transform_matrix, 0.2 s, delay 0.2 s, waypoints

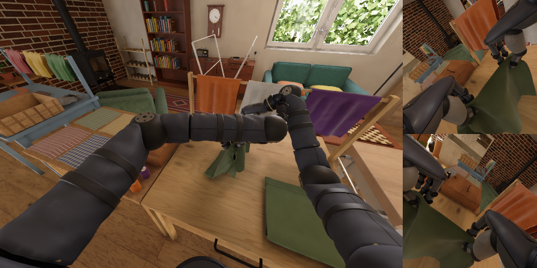R 643 -206 1035, -1 14 -99, 42 90 12, 4, tips 16 30 124, 21 49 125, 6 48 125, -13 48 122, -28 88 110. L 523 -130 1034, 14 1 -99, -79 -60 -12, 3, tips 17 -32 124, 22 -51 126, 4 -49 125, -12 -48 122, -28 -49 109. Base. Head 0 41. Camera 135 0 1435, 75 0 -66, 0 -100 0
right matrix: -0.908 0.419 -0.009 0.643 0.414 0.900 0.137 -0.206 0.065 0.121 -0.991 1.035; gripper: 0.004; thumb: 0.016 0.030 0.124; index: 0.021 0.049 0.125; middle: 0.006 0.048 0.125; ring: -0.013 0.048 0.122; little: -0.028 0.088 0.110
left matrix: 0.593 -0.794 0.137 0.523 -0.802 -0.597 0.010 -0.130 0.073 -0.116 -0.991 1.034; gripper: 0.003; thumb: 0.017 -0.032 0.124; index: 0.022 -0.051 0.126; middle: 0.004 -0.049 0.125; ring: -0.012 -0.048 0.122; little: -0.028 -0.049 0.109
base: 0.000 0.000 0.000
head: 0.000 0.722

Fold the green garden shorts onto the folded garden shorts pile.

right matrix: -0.891 0.454 -0.001 0.646 0.449 0.880 0.156 -0.219 0.071 0.139 -0.988 1.058; gripper: 0.000; thumb: 0.019 0.067 0.107; index: 0.018 0.029 0.115; middle: 0.005 0.037 0.119; ring: -0.012 0.047 0.121; little: -0.028 0.089 0.110
left matrix: 0.564 -0.813 0.145 0.532 -0.823 -0.568 0.014 -0.133 0.071 -0.128 -0.989 1.057; gripper: 0.000; thumb: 0.019 -0.069 0.106; index: 0.018 -0.028 0.114; middle: 0.005 -0.041 0.120; ring: -0.013 -0.048 0.121
